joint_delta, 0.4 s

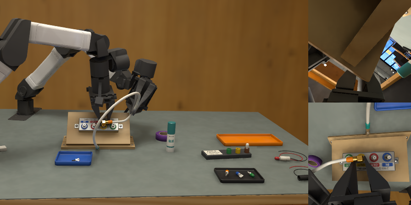R joints 38 40 59 72 81 -68, 437 -25 903, 4 22 -97, -96 -28 -10, 22. L joints 18 45 84 -28 19 15, 525 -23 939, 1 -100 -6, 90 4 -44, 6. Camera 636 -1193 1255, -4 97 -23, 100 5 5

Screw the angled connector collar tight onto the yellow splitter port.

R519277898149533273499 L500500500500500500499
